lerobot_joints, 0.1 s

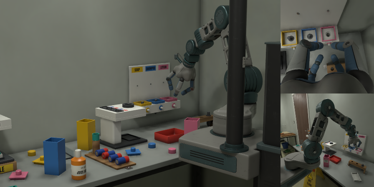R joints 68 -47 15 109 -4 22 128, 599 -314 193, 54 -13 -83, -72 -58 -37, 42, tips 0 -30 157, 30 0 158, 0 31 157, -32 0 158. Torso joints 566. Base. Camera -804 1274 528, 72 -68 -16, -69 -72 -1
{"j1.pos": 68.4, "j2.pos": -47.2, "j3.pos": 15.0, "j4.pos": 109.1, "j5.pos": -4.4, "j6.pos": 22.3, "j7.pos": 127.8, "grip.pos": 26, "thumb_x.pos": 0.0, "thumb_y.pos": -29.8, "thumb_z.pos": 157.4, "index_x.pos": 30.0, "index_y.pos": 0.0, "index_z.pos": 157.7, "middle_x.pos": 0.0, "middle_y.pos": 31.1, "middle_z.pos": 157.1, "ring_x.pos": -32.4, "ring_y.pos": 0.0, "ring_z.pos": 157.7, "t1.pos": 566.3, "forward.pos": 0.0, "left.pos": 0.0, "turn_left.pos": 0.0}

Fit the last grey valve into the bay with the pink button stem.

{"j1.pos": 72.4, "j2.pos": -45.6, "j3.pos": 13.3, "j4.pos": 112.5, "j5.pos": -5.5, "j6.pos": 20.5, "j7.pos": 127.2, "grip.pos": 27, "thumb_x.pos": 0.0, "thumb_y.pos": -30.9, "thumb_z.pos": 157.3, "index_x.pos": 31.8, "index_y.pos": 0.0, "index_z.pos": 157.7, "middle_x.pos": 0.0, "middle_y.pos": 31.2, "middle_z.pos": 157.1, "ring_x.pos": -31.6, "ring_y.pos": 0.0, "ring_z.pos": 157.8, "t1.pos": 566.3, "forward.pos": -0.1, "left.pos": 0.0, "turn_left.pos": 0.0}
